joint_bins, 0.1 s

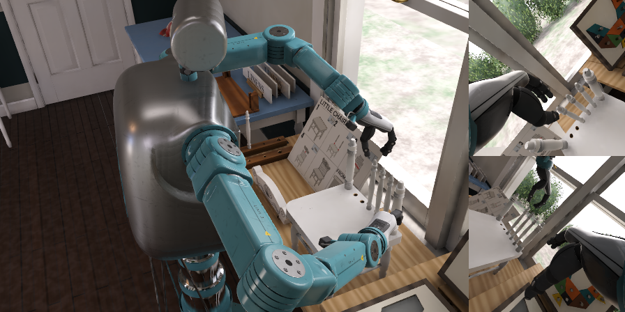R joints 56 91 -84 123 47 -2 24, 416 -300 362, 34 25 -91, 73 54 42, 96, tips 15 -12 123, 21 106 124, 4 106 125. L joints 96 9 -98 89 55 -73 81, 531 -35 415, 1 -1 -100, -99 11 -1, 32, tips 15 -24 125, 24 -70 126, 6 -70 125. Torso joints 379. Base. Camera -70 -994 1216, 16 79 -59, 97 -25 -7

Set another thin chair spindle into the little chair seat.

128 128 128 128 128 127 128 255 128 128 128 128 128 128 128 128 128 133 141 129 145 127 123 134 90 129 128 128 128 128 128 128 128 128 128 128 128 128
